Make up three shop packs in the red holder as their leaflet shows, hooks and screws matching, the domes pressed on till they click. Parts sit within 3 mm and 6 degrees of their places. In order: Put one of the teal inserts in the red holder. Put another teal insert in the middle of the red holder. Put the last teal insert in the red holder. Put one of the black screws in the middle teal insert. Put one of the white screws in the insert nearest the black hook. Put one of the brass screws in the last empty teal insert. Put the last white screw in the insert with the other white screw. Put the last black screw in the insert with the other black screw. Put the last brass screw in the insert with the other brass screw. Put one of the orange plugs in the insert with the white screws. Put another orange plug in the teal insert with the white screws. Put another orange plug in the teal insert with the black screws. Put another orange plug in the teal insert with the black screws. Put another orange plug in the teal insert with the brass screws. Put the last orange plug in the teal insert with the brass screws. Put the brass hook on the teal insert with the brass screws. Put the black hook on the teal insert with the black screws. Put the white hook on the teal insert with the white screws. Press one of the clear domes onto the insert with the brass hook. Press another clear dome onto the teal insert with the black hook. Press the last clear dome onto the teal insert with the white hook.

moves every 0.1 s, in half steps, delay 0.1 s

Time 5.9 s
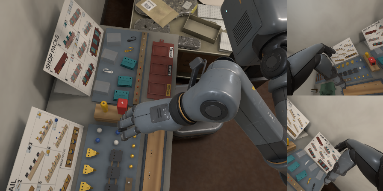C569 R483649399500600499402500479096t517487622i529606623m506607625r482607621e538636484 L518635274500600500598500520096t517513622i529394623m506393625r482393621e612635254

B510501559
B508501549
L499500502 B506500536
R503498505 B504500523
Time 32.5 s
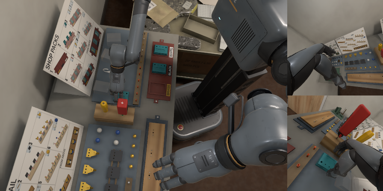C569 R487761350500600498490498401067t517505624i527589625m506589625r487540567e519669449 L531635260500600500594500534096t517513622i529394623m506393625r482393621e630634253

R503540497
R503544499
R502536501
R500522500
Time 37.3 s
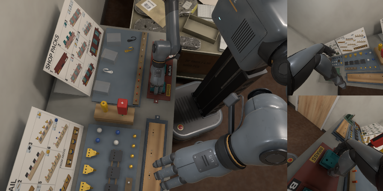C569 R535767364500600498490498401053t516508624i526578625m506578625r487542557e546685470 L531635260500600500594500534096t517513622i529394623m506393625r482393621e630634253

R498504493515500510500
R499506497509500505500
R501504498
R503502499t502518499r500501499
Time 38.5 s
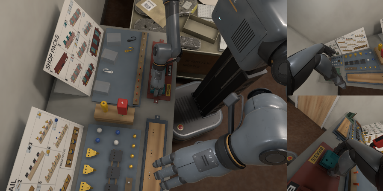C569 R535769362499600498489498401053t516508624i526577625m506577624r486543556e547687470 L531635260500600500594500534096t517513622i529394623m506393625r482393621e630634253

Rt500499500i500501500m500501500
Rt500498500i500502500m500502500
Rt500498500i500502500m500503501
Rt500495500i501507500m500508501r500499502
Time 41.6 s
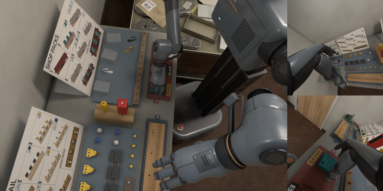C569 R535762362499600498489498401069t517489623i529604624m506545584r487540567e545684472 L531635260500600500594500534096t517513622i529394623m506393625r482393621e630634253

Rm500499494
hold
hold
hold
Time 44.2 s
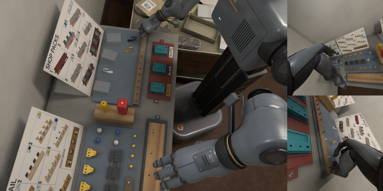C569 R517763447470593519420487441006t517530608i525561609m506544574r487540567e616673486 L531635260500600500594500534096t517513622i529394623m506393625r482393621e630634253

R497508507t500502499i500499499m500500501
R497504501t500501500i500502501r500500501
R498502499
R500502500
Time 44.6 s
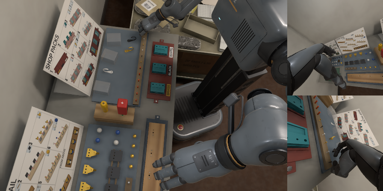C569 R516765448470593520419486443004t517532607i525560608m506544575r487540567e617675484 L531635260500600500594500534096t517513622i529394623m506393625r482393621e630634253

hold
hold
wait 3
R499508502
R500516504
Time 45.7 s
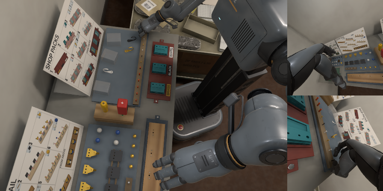C569 R516769450470593521419486443004t517532607i525561609m506544575r487540567e618679481 L531635260500600500594500534096t517513622i529394623m506393625r482393621e630634253

R500506500
hold
hold
Rt500505500i500495500
hold
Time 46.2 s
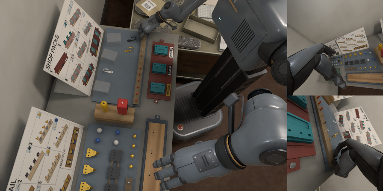C569 R516770450470593521419486443004t517532607i525561609m506544575r487540567e618680480 L531635260500600500594500534096t517513622i529394623m506393625r482393621e630634253

Ri500495500
Rt500503500i500495500
Rt500499500i500495500
Rt500497500i500495500
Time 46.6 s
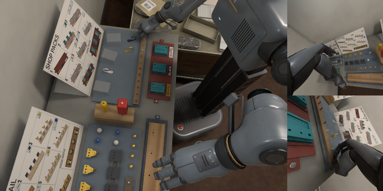C569 R516770450470593521419486443000t517536607i525554609m506544575r487540567e618680480 L531635260500600500594500534096t517513622i529394623m506393625r482393621e630634253

Rt500501499i500500499m500500499r500500499
Rt501506498i500497498m500500497r500500497
Rt501508498i500496497
Rt501505499i500496498m500500497r500500497
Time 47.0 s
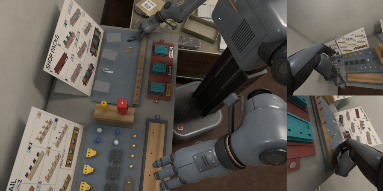C569 R516770450470593521419486443000t518537607i524552608m506544573r487541565e618680480 L531635260500600500594500534096t517513622i529394623m506393625r482393621e630634253

Rt500502499i500498499m500500497r500500497
Rt500501499m500500497r500500497
Rm500500497r500500497
Rm500500497r500501498
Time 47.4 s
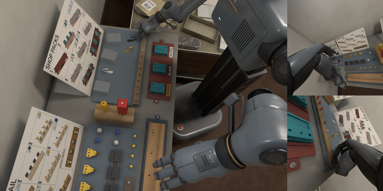C569 R516770450470593521419486443000t517537607i524551608m506544569r487541561e618680480 L531635260500600500594500534096t517513622i529394623m506393625r482393621e630634253

Rt501502500
R500494500
R500482500
R502470494
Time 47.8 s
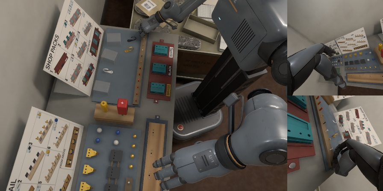C569 R516769450470593521419486443000t517537607i524551608m506544567r487541560e617678481 L531635260500600500594500534096t517513622i529394623m506393625r482393621e630634253

R506462485499498502500
R515470465499494502500
R524486436499490504500
R531496418498488506500e524516470
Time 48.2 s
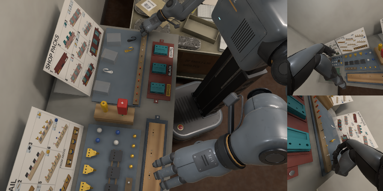C569 R519763442467593519421485440000t517537607i524551608m506544567r487541560e620675482 L531635260500600500594500534096t517513622i529394623m506393625r482393621e630634253

R534500408496486505500
R535502406496484505500t501503498
R535502406496484505500t500503499
R534502408496486505500
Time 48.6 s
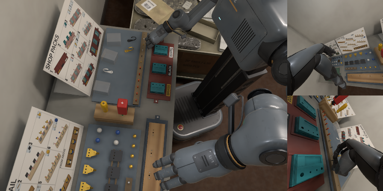C569 R526763421462592513429480432000t517538607i524551608m506544567r487541560e625680474 L531635260500600500594500534096t517513622i529394623m506393625r482393621e630634253

R534504408496486505500
R533504416496486505500
R527502427496488505500
R520502448497492503500
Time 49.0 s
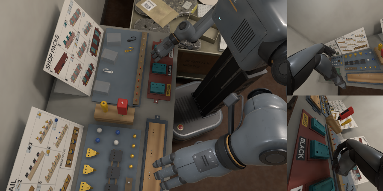C569 R533763402457590507437476426000t517538607i524552608m506544567r487541560e632684460 L531635259500600500594500534096t517513622i529394623m506393625r482393621e630634253

R512508468497494501500
R506510485 L499500502
R501506496
R502504501
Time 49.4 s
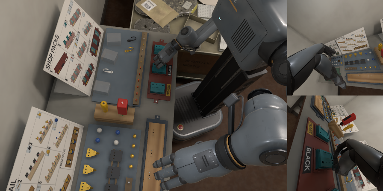C569 R535765397456590504440474425000t517538607i524552608m506544567r487541560e634685455 L531635260500600500594500534096t517513622i529394623m506393625r482393621e630634253

hold
hold
hold
hold
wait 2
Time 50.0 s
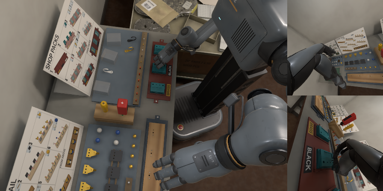C569 R535765397457590504439474425000t517538607i524552608m506544567r487541560e634685454 L531635260500600500594500534096t517513622i529394623m506393625r482393621e630634253

hold
R499502504499500502500
R501502509499500504500
R502502507
R501504503
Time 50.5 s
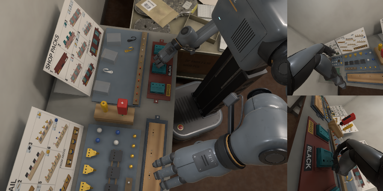C569 R535765398455589504440473425000t517538607i524552608m506544567r487541560e638684448 L531635259500600500594500534096t517513622i529394623m506393625r482393621e630634253

R500506500
R499506502
hold
R500502500
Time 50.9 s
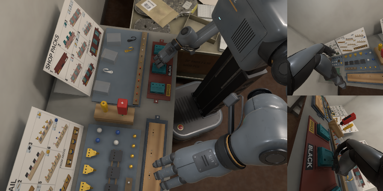C569 R535766398455589504440473425000t517538607i524552608m506544567r487541560e638685447 L531635260500600500594500534096t517513622i529394623m506393625r482393621e630634253

hold
hold
hold
R501496498
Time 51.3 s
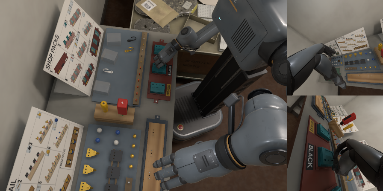C569 R535766398455589504440473425000t517538607i524552608m506544567r487541560e638685447 L531635259500600500594500534096t517513622i529394623m506393625r482393621e630634253

R500490496
R498490495
R500496496
R500498496
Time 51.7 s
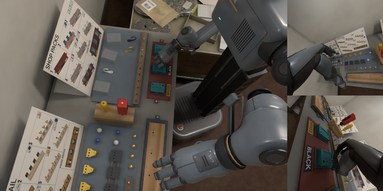C569 R535765397455589504440473425000t517538607i524552608m506544567r487541560e637685449 L531635260500600500594500534096t517513622i529394623m506393625r482393621e630634253

Rt502502499
hold
hold
hold
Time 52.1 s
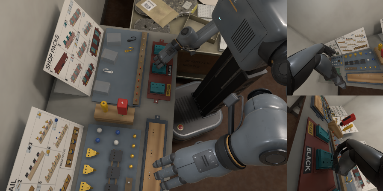C569 R535765397455589504440473425000t518538607i524552608m506544567r487541560e637685449 L531635259500600500594500534096t517513622i529394623m506393625r482393621e630634253

hold
hold
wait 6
Re505498493
R499502502499500502500e511496481
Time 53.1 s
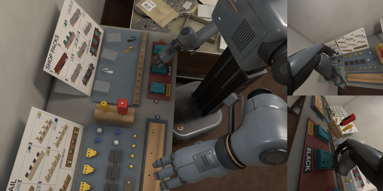C569 R535765397455589504440473425000t518538607i524552608m506544567r487541560e637685448 L531635260500600500594500534096t517513622i529394623m506393625r482393621e630634253

R499504508501500509500e518494464
R501506509504500512500e518492462
R503506503t501503498
R502506501t501504498i500497499r500500499
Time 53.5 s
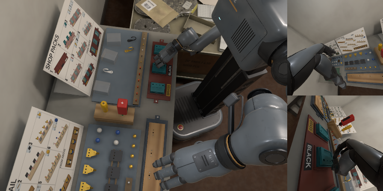C569 R535766398450586505442470424000t518538607i524552608m506544567r487541560e640684442 L531635259500600500594500534096t517513622i529394623m506393625r482393621e630634253

R499504502m500501499
R499504502m500501498r500501498
Ri500496498
hold
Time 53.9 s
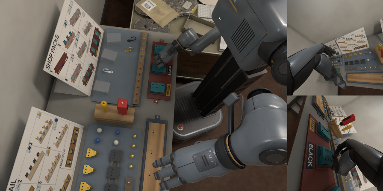C569 R535766398450586505442471424000t518539607i524552609m506545565r487542558e640684442 L531635260500600500594500534096t517513622i529394623m506393625r482393621e630634253

hold
R500502500
hold
R500502500
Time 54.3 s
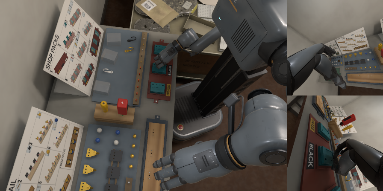C569 R535767398450586505442471424000t518539607i524552609m506545565r487542558e640684442 L531635259500600500594500534096t517513622i529394623m506393625r482393621e630634253

Ri499495497m500500499r500500499
hold
Rm500500499
Rm500500499
R500506500t500504498
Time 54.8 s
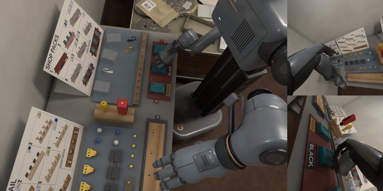C569 R535767398450586505442471424000t518538607i524552609m506545564r486542557e640684441 L531635259500600500594500534096t517513622i529394623m506393625r482393621e630634253

R499510502t500503499i500496498
Rt500501499i500499499
R500502500t500499500i500501500m500500501
Rt500498500i500502500
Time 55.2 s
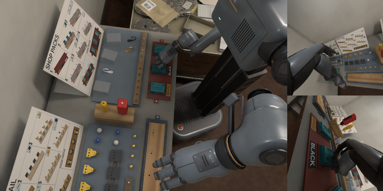C569 R535768398450586505442471424000t518538607i524552609m506545564r486542557e639684441 L531635260500600500594500534096t517513622i529394623m506393625r482393621e630634253

R500500500t500497500i500503500
Rt500497500i500503500
Rt500494500i500507500m500500501r500499501
Rt500492501i501507500m500499505r500499505
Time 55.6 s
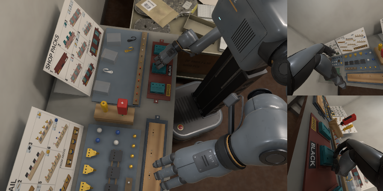C569 R535768398450586505442471424000t517536607i525555609m506545565r486542557e639684441 L531635260500600500594500534096t517513622i529394623m506393625r482393621e630634253

Rt500492501m500500506r500498506
Rt500494502m500500506r500498506
Rt500495502m500500505r500499505
Rm500499504
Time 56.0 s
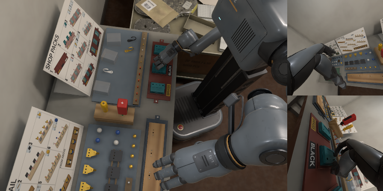C569 R535768398450586505442471424007t517529607i525561609m506544571r487540564e640684441 L531635260500600500594500534096t517513622i529394623m506393625r482393621e630634253

hold
Rt501498501r500500501
hold
R499500502t501499501
R499488504
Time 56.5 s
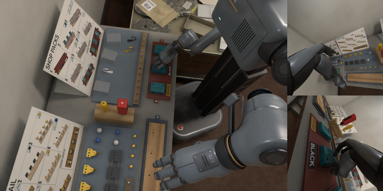C569 R535768398450587505442471424008t517528608i525561609m506543574r487540566e640684441 L531635260500600500594500534096t517513622i529394623m506393625r482393621e630634253

R495474513500502500500
R480474542501508496500t500502500
R465484570502514490500t500504500
R455492586502518488500t500504499
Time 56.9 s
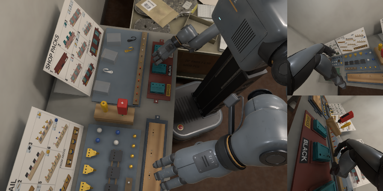C569 R531763407454588509436474428007t518529608i525561609m506543574r487540566e638683449 L531635259500600500594500534096t517513622i529394623m506393625r482393621e630634253

R453498591504518489500
R453498591504518489500
R454496589503518491500
R458498583503518491500e462498556
